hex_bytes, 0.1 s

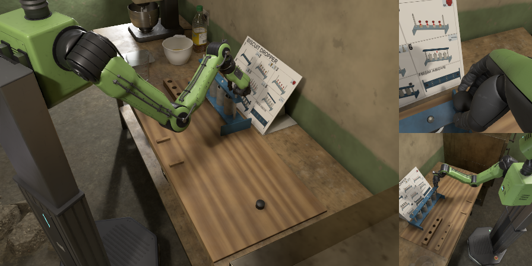R 154 747 1105, -9 92 38, 92 22 -32, 31, tips 14 24 124, 24 70 126, 6 70 125, -10 41 61. Base. Camera 969, 0 66 75, 100 0 0

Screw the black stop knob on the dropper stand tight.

8008008007E769F5BA97A8008008007FA80D80080080D7FE800800819800800800
